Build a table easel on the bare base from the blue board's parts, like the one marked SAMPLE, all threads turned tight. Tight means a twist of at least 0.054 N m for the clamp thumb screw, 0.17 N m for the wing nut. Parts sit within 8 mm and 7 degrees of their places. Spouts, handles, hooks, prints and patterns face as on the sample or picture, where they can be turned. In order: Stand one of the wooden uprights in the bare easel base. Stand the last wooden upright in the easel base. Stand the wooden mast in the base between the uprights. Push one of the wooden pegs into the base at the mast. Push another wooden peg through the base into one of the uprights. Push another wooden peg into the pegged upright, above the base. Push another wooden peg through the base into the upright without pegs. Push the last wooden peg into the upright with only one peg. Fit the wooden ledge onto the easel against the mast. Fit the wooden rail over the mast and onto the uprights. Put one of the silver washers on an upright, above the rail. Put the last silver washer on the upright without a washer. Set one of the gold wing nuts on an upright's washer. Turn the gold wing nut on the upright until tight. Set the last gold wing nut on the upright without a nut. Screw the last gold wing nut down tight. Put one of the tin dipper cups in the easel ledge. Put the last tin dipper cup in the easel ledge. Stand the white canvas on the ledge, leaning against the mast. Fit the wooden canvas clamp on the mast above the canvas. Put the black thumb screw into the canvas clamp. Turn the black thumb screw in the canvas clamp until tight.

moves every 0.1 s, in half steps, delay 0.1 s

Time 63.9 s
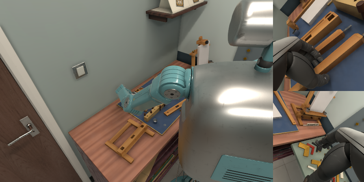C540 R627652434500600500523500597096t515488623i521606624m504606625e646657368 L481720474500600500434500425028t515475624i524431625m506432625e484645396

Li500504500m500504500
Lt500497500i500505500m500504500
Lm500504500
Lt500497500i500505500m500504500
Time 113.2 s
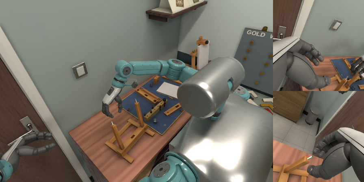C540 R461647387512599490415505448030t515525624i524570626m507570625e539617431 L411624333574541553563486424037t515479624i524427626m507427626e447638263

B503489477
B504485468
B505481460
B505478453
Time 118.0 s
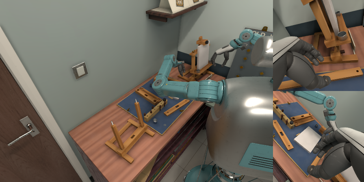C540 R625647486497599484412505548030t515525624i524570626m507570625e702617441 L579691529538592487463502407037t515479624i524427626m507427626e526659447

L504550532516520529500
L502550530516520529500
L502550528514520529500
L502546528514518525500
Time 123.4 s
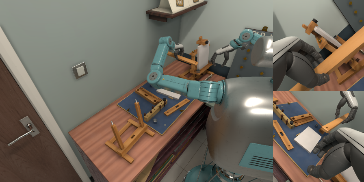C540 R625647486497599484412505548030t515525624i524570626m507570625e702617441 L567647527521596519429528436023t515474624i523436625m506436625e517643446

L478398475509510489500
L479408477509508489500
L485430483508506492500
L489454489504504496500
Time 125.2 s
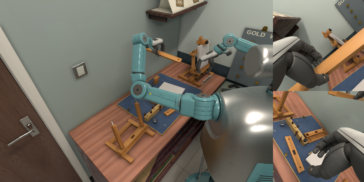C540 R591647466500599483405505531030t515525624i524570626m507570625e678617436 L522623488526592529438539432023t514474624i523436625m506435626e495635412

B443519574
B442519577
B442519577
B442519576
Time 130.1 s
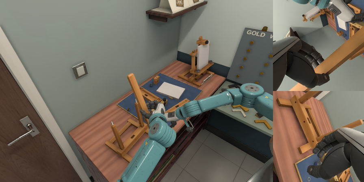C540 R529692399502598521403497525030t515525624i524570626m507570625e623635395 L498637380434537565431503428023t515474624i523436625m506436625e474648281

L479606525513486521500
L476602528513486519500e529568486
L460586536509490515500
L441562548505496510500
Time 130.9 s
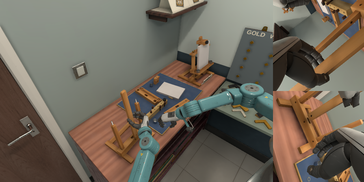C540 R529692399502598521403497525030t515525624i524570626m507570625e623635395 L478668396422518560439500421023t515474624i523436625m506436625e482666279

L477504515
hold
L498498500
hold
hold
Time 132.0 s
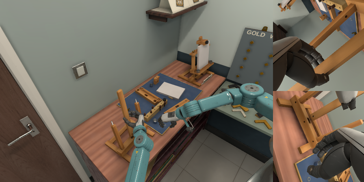C540 R529692399502598521403497525030t515525624i524570626m507570625e623635395 L474671400422518561438500421023t514474624i523436625m506435625e483666281

L504520498
L502516498
L502514498
L502516498
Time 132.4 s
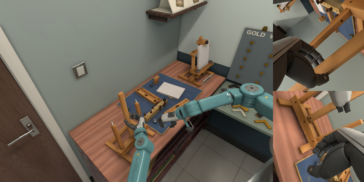C540 R529692399502598521403497525030t515525624i524570626m507570625e623635395 L475675399422518561438500421023t514474624i523436625m506435625e484669281

L502518498498498500500
hold
Lt506475492m500512495
hold
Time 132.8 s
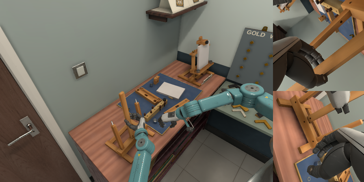C540 R530692399502598521403497525030t515525624i524570626m507570625e623635395 L475676399422517560439500421023t511473624i523436625m506435625e485670281

hold
L498510498t508475492
L498506498
L496500498
L496492500
L498490500
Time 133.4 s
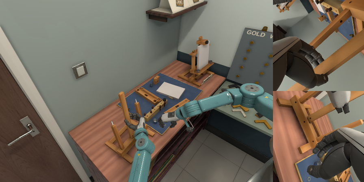C540 R530692399502598521403497525030t515525624i524570626m507570625e623635395 L475675399422517560439500421023t512474624i523436625m507435625e485669281

L500488502
hold
hold
hold
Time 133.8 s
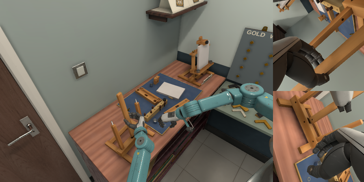C540 R529692399502598521403497525030t515525624i524570626m507570625e623635395 L474673399422518560439499421023t515474624i523435626m507436625e484668281

L500500500496502502500
L500502500492504502500
hold
L498502498
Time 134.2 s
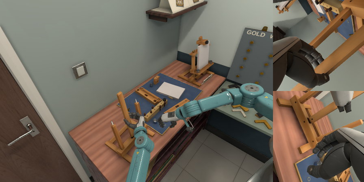C540 R529692399502598521403497525030t515525624i524570626m507570625e623635395 L474674400423519561438497422023t515474624i523435626m507436625e483666282

L500500498498500500500
L500500500
hold
hold
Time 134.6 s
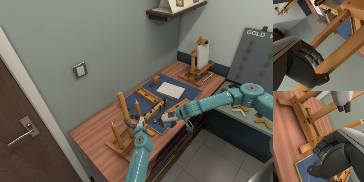C540 R529692399502598521403497525030t515525624i524570626m507570625e623635395 L474674399423519560438495422023t515474624i523435626m507436625e483666282

hold
L500500498
L502502498
L502504496
L502506498
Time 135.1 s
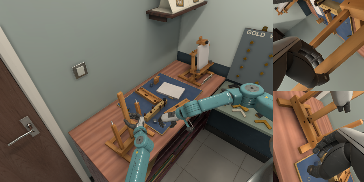C540 R529692399502598521403497525030t515525624i524570626m507570625e623635395 L474674399423519560438495422023t515474624i523435626m507436625e483666281

L502508498
L502510500
L502510500
L502510498
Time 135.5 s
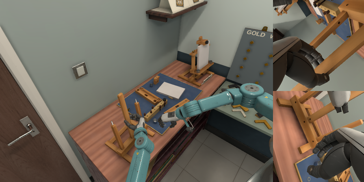C540 R529692399502598521403497525030t515525624i524570626m507570625e623635395 L475675399423519560438495422023t515474624i523435626m507436625e483667281

L500510498
L500510498
hold
hold
L508510494504500506500
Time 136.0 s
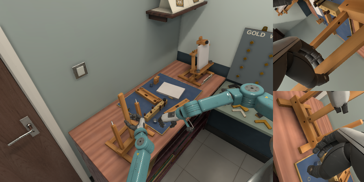C540 R530692399502598521403497525030t515525624i524570626m507570625e623635395 L475676399423519561438496422023t514474624i523435626m507436625e483667281

L515510487509500510500
L513510489504500508500t506474492m499511496
L502510498498500502500
L487510511489500489500
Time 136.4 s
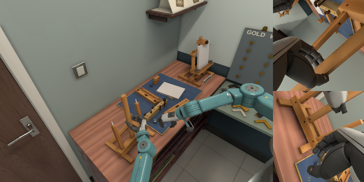C540 R530692399502598521403497525030t515525624i524570626m507570625e623635395 L477676397422512561438496422023t514474624i523435626m507436625e485671279

L473510520483500479500
L477510515485500483500
L492510502494500494500
L515508487507500510500
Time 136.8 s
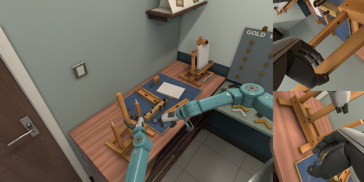C540 R530692399502598521403497525030t515525624i524570626m507570625e623635395 L473676400424524560437496422023t514474624i523435626m506436625e482665282

L527508478515500519500
L521510483511500515500
hold
L494508504496500494500
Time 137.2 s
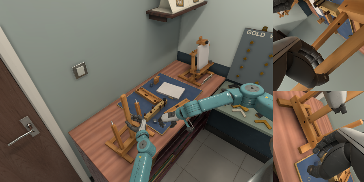C540 R530692399502598521403497525030t515525624i524570626m507570625e623635395 L477676397422512562438495422023t514474624i523435626m506436625e485671279

L487508511491500488500
L488508509491500490500
hold
hold
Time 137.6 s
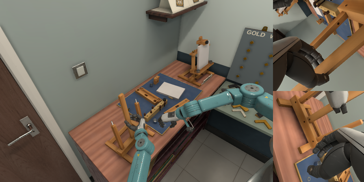C540 R530692399502598521403497525030t515525624i524570626m507570625e623635395 L475676399423518561437496422023t514474624i523435626m506436625e484668280

hold
R502486500498502500500e500486502 L498504498t503487497i499507498m500505498
R504468502496506500500e502476504 L498502498t500499500i500501500m500501500
R508440504492512498500e504464504 L498500498t500501500i500499500m500499500
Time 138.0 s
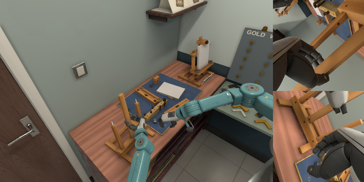C540 R530691399502598521403497525030t515525624i524570626m507570625e623634395 L475676399423518561437495422023t514474624i523435626m506436625e484668281

R510418503488518497500e502454502 Lt500501500i500498500m500498500
R510400501488520497500 L498498500t500501500i500498500m500498500
R510396499488520497500 L500498498t500502500i500497500m500497500
R508394498486520497500 L508498494t501508500i500491500m500491500
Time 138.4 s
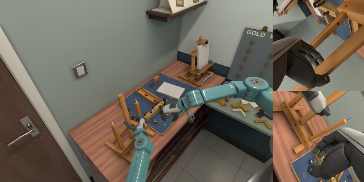C540 R532675399505599513407500536030t515525624i524570626m507570625e624625396 L475676399423519561437495422028t514476625i523433626m506433626e483667280

R504392496486520497500 L517496487t501506500i500493500
R502392492488520499500e485440485 L533492476t501503500m500494500e497502484
R502394492490518499500e485438481 L542484463e495502478
R504394492490518497500e481440477 L525470452502498494500e486492469
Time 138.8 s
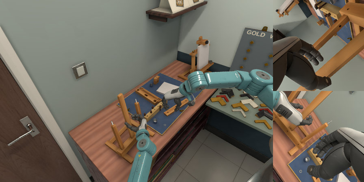C540 R533652398508600502413506549030t515525624i524570626m507570625e622614394 L478675396423519561437495422042t515482625i523425626m506425626e483667278

R502394494488518497500e478444473 L497456446501496488500
R502398494488518497500 L468454434503494482500
R502408494490516499500 L451464421505492476500
R502432494492512498500 L439480417504490470500
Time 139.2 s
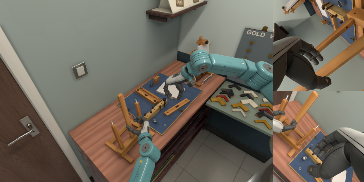C540 R534629396509599492421512560030t515525624i524570626m507570625e618602389 L479667384423524559439501421041t515481625i523425626m506425626e479663269

R500456496496508498500 L433492420504488468500
R500480500 L430504430504488468500
L430510440504490468500
L445512457505492476500
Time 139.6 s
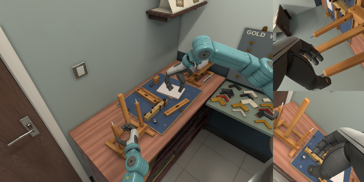C540 R534619395510599488425515564030t515525624i524570626m507570625e615596385 L465666367426540554448517416041t515481625i523425626m506425626e475654250

L464508474503494486500
L483504489500498492500
hold
L500500500500500500500
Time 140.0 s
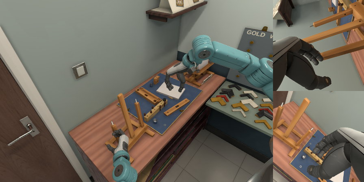C540 R534619395510599488425515564030t515525624i524570626m507570625e615596385 L457668360430548552454525415041t515481625i523425626m506425626e475649243

hold
hold
B501500501
B508501507
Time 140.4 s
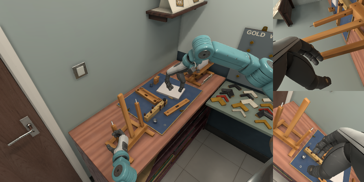C540 R534619395510599488425515564030t515525624i524570626m507570625e615596385 L457668360430548552454525415041t515481625i523425626m506425626e475649243

B521504519
B536507531
B548509541
B554510548
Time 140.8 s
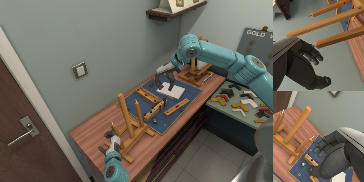C540 R519619398510599489420515559030t515525624i524570626m507570625e603596392 L445668358426548547460525412041t515481625i523425626m506425626e471649242

B556510550
B553510547
B546509541
B535507532
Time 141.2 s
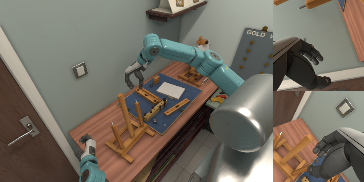C540 R485619402512599490413515546030t515525624i524570626m507570625e570596408 L417668352420549536473525407041t515481625i523425626m506425626e461649241

B521504519
B507501507
hold
hold
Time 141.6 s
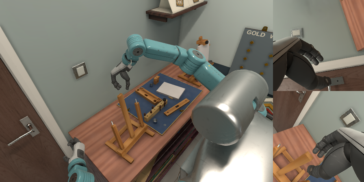C540 R473619402513599491410515542030t515525624i524570626m507570625e554596413 L408668348419549532478525406041t515481625i523425626m506425626e456649239

hold
hold
hold
hold
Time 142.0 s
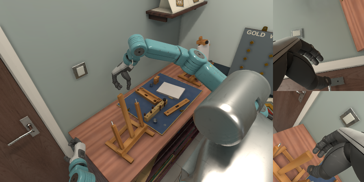C540 R474619402513599491411515542030t515525624i524570626m507570625e555596413 L409668348419548532478525406041t515481625i523425626m506425626e457649239

R490518505498502500500 L502500502
R482534507 L500502504
R486528505 L500502504
R494510502
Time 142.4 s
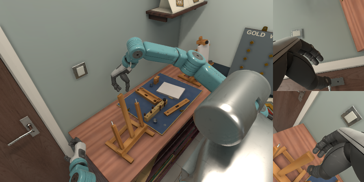C540 R472623402513599490411516543030t515525624i524570626m507570625e554598413 L409668349419548532478525406041t515481625i523425626m506425626e457649240

L502498500
hold
R500502500
R498510500500500498500
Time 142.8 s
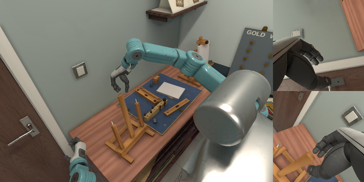C540 R471624403512599490411515543030t515525624i524570626m507570625e553599413 L409668349419548532478525406041t515481625i523425626m506425626e457649240

R498518498
R500524498500500498500
R502526498
R502524500
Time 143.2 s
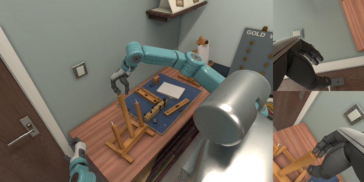C540 R471628402514599490411517543030t515525624i524570626m507570625e553600414 L409668349419548532478525406041t515481625i523425626m506425626e457649240

R504524502498502500500
R504530502i500501500
R504532500
R504532498
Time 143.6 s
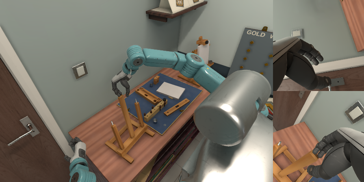C540 R472631402512599489411516543029t515525624i524568625m507569625e554603416 L409668349419548532478525406041t515481625i523425626m506425626e457649240

R504532498
R504532498i500502501
R504530498m499501501
R504532498i500503501
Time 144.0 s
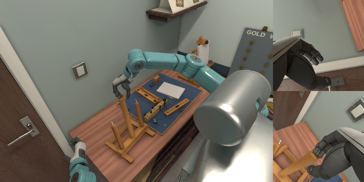C540 R472634402511599490411515544029t515525624i524568625m507568624e555605418 L409668349419548532478525406041t515481625i523425626m506425626e457649240

R504534498i501504501
hold
Ri501505502m500503502
Ri501506502
Rm500504503
Ri502507502
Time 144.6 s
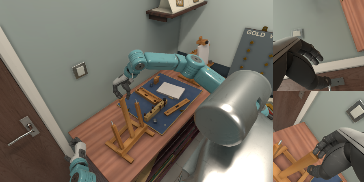C540 R472635402510599490411513544028t515525624i523567624m506568624e555606418 L410668349419548532478525406041t515481625i523425626m506425626e457649240

R502524500m501504503
R500514500i502508502m501505503
R498492500
R498472504498498494500e495476484
R512458525500492502500i500499500m500501501
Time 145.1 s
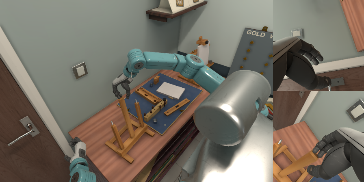C540 R472634402512599490411516543032t515525624i525573626m507571626e554605417 L409668349419548532478525406041t515481625i523425626m506425626e457649240

R529462546505484510500i499496499m500498498
R548492563505480512500i499495499m499497498
R556522569502480508500
R562546566500480506500
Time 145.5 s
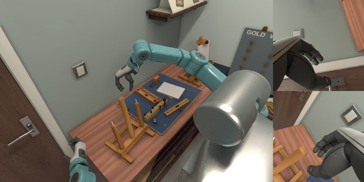C540 R477628411508599493407510535031t515525624i524571626m507570626e562603423 L409668349419548532478525406041t515481625i523425626m506425626e457649240

R562558560500480504500
R562564560502480502500
R562562560502480502500e576544534
R562562560500482502500e582542527
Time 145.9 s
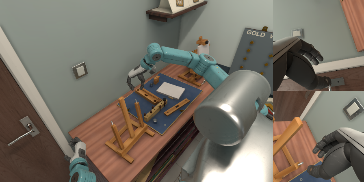C540 R490639424506600495402507521030t515525624i524570625m506570625e578614434 L409668349419548532478525406041t515481625i523425626m506425626e457649240

R562564560500482502500e573542520
R562564560500480502500e573542514
R562562560502480504500
R562564560502482504500
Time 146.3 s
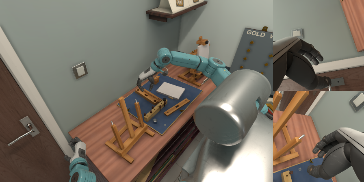C540 R503652437504600497400504507030t515525624i524570625m506570625e594623438 L409668349419548532478525406041t515481625i523425626m506425626e457649240

R562564560500482502500
R562564560500480502500
R560564561502480502500
R555570555502480502500
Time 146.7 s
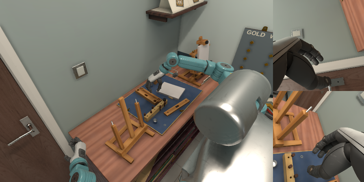C540 R516666450502600498400502493030t515525624i524570625m506570625e607631438 L409668349419548532478525406041t515481625i523425626m506425626e457649240

R551578547502478502500
R546588539502476500500
R544590535502476500500
R540588532502478502500e502524498
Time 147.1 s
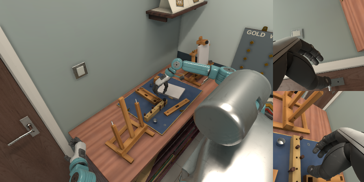C540 R528682460501600499403501477030t515525624i524570625m506570625e613637437 L409668349419548532478525406041t515481625i523425626m506425626e457649240

R538580530502480502500
R528558524502484500500
R517538515500488500500
R508518508
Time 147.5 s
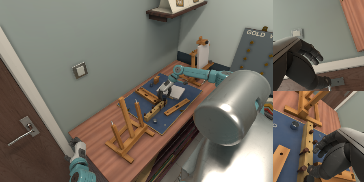C540 R535698466500600500407500463030t515525624i524570625m506570625e613643436 L409668349419548532478525406041t515481625i523425626m506425626e457649240

hold
hold
hold
R500512498502500498500i500499500
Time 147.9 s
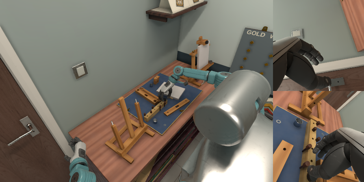C540 R536701467500600500408500461030t515525624i524570625m506570625e612644436 L409668349419548532478525406041t515481625i523425626m506425626e457649240

R500524498t501508499i499495499m500496499
R498532498500498500500t500501500i500497500m500498500
R498532500t501507499i499496499m500496499
R500530500t501515495i499492498m500492497
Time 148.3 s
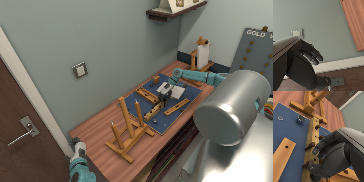C540 R536706467500600500408500460024t515528624i524566625m506567625e611645436 L409668349419548532478525406041t515481625i523425626m506425626e457649240

R500524500t500502500i500499500m500499500
R500516500t499495501i501503501m500502501
R500510500
hold
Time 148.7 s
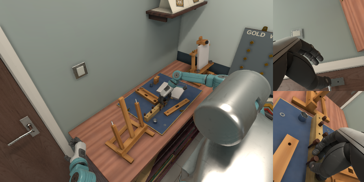C540 R536710467500600500408500460020t515531623i524565625m506566625e610648436 L409668349419548532478525406041t515481625i523425626m506425626e457649240

Rt500497501i500501500
hold
Rm501502501
hold
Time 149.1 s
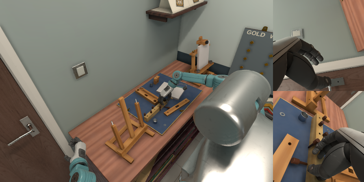C540 R536710467500600500408500460025t515527624i524567625m506566625e610648435 L409668349419548532478525406041t515481625i523425626m506425626e457649240

Rt500506500i500495500m500497501
Rm500496501
Rt500506500
Rt500505500i500495500m500495500
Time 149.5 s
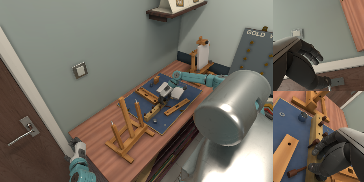C540 R536710467500600500408500460017t515531625i524563625m506563625e610648435 L409668349419548532478525406041t515481625i523425626m506425626e457649240

Rt500505500i500495500m500495500
Rt500505500i500495500m500495500
Rt500505500i500495500m500495500
Rt500505500i500495500m500495500
